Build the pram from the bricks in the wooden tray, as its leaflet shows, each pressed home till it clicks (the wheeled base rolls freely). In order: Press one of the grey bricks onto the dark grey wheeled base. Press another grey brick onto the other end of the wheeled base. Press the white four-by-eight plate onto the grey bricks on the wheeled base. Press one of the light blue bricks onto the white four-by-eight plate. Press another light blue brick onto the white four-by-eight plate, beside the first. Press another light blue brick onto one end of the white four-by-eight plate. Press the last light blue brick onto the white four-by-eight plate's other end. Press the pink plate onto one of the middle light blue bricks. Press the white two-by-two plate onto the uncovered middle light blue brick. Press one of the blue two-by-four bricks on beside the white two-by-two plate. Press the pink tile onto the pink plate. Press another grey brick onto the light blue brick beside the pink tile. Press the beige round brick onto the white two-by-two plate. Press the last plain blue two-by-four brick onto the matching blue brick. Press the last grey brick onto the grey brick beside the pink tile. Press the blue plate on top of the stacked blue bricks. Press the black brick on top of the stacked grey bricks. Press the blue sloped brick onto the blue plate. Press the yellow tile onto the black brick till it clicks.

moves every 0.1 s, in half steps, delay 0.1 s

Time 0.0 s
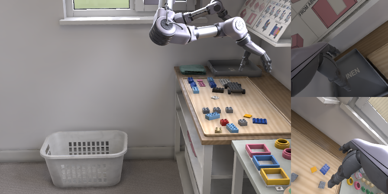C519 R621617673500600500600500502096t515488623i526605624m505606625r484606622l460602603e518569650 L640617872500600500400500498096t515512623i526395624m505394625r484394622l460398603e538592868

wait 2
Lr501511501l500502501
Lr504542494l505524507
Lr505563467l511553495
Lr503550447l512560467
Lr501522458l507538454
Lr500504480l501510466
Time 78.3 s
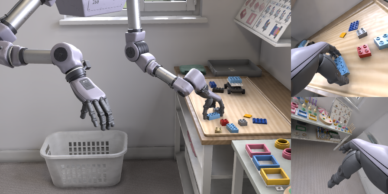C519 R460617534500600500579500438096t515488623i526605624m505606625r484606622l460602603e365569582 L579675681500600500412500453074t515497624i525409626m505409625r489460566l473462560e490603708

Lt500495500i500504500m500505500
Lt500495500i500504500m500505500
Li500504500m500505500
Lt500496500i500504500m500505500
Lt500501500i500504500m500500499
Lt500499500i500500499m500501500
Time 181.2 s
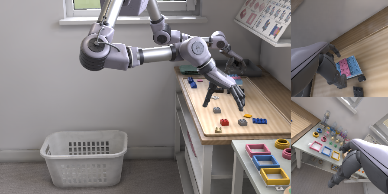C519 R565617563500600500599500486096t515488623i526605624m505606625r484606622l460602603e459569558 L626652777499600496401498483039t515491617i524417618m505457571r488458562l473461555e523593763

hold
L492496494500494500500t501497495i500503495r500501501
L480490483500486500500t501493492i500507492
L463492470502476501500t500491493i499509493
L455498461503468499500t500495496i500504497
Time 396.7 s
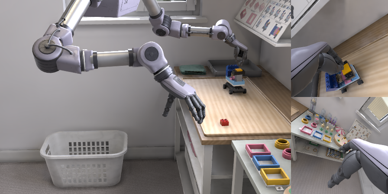C519 R529617541500600500595500469096t515488623i526605624m505606625r484606622l460602603e423569554 L629636767500600498401500486000t515459624i521449626m505451625r489460561l473462556e523582765

L499520502489500499500
L498518499496500500500i500502499
L501512498
L498510499t500497499
L498512499
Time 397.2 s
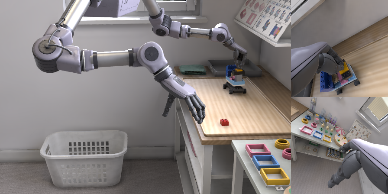C519 R529617541500600500595500469096t515488623i526605624m505606625r484606622l460602603e423569554 L629640767501600491401500486000t515459624i521448626m505451624r488459560l473462555e523582766

L495516497
L492522498499500502500t502485495i499509497m500505498
L490528497500500504500t504471486i499516493m500512493
L487534495t506461477i498522489m500517489r500499498l500499499
L482538495r500499497l500499498
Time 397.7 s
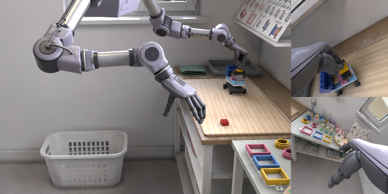C519 R529617541500600500595500469096t515488623i526605624m505606625r484606622l460602603e423569554 L630641767502600492401501486000t514457624i521450625m505453623r488459560l473462555e523583765

L479538496
L483532498t507465478r500499498l500499498
L490516502500500504500t505473486i499515492m500509494r500499498l500499498
L496504503t505474487i499515493r500500499l500500499
L497496501499500502500t505473486i499516492
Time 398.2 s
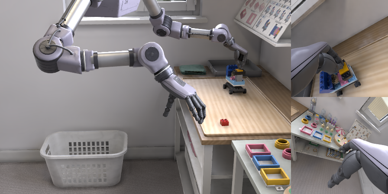C519 R529617541500600500595500469096t515488623i526605624m505606625r484606622l460602603e423569554 L630641767502600492401501486000t514455623i521449625m505454623r488457556l472460551e523583765

L498492499t505471484i499518491m500511493r500500501l500500501
Lr500500501
Lt506465479i498522489m500514491
Lr500500499l500500499
Lt506467479i498520489m500513491
Lt503481490i499512494m500506496r500499498l500499498
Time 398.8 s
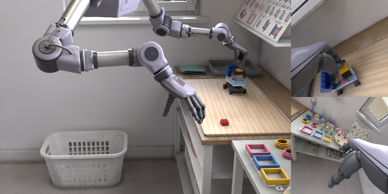C519 R529617541500600500595500469096t515488623i526605624m505606625r484606622l460602603e423569554 L630639767501600491401500486000t514455623i521449625m505454623r488457557l472460552e524582766

Lt502487493i499508496m500503498r500499498l500499498
Lt501491495i499507498m500502500r500499498l500499498
L500498500t500495497i500503499m500499501l500500499
L500492500t499512501i501488502m500484504r500502503l500502503
L500484504t499534502i503468503m500468504r500503507l501502505
